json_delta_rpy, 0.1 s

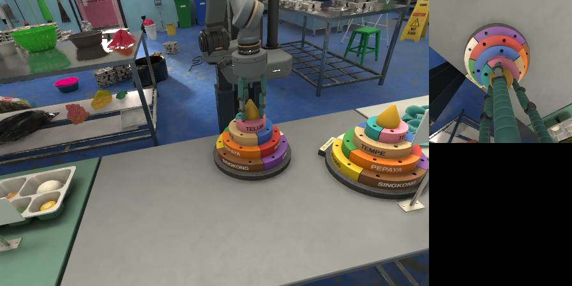R 430 -95 184, 0 1 -100, 100 7 0, 57. Base. Camera 1135 -306 582, -81 9 -57, 18 98 -10

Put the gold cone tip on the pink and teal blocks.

{"arm": {"position": {"x": 0.0, "y": 0.1, "z": -0.8}, "grip": 0.37}}
